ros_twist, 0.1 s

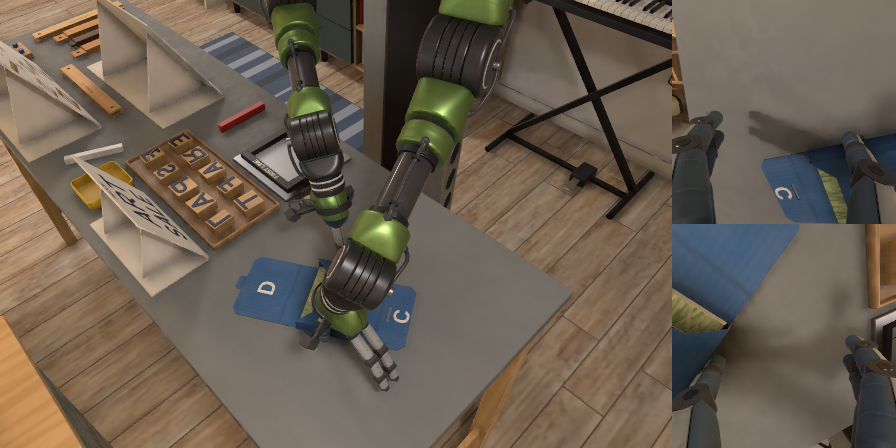R 388 41 36, -12 -21 -97, -48 -84 24, 126, tips 0 -75 146, 12 74 147, -12 73 147. L 593 223 36, 6 24 -97, -22 -94 -24, 126, tips 0 75 146, 12 -74 147, -12 -74 147. Base. Camera 970 445 845, -56 -37 -74, -51 86 -3

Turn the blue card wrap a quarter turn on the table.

right_twist: {linear: {x: -0.008, y: 0.052, z: -0.004}, angular: {x: 0.00, y: 0.00, z: 0.00}}
right_gripper: {position: 0.126}
right_thumb: {thumb_x: 0.000, thumb_y: 0.000, thumb_z: 0.000}
right_index: {index_x: 0.000, index_y: 0.000, index_z: 0.000}
right_middle: {middle_x: 0.000, middle_y: 0.000, middle_z: 0.000}
left_twist: {linear: {x: 0.013, y: -0.055, z: 0.000}, angular: {x: 0.00, y: 0.00, z: 0.00}}
left_gripper: {position: 0.126}
left_thumb: {thumb_x: 0.000, thumb_y: 0.000, thumb_z: 0.000}
left_index: {index_x: 0.000, index_y: 0.000, index_z: 0.000}
left_middle: {middle_x: 0.000, middle_y: 0.000, middle_z: 0.000}
cmd_vel: {linear: {x: 0.000, y: 0.000}, angular: {z: 0.00}}
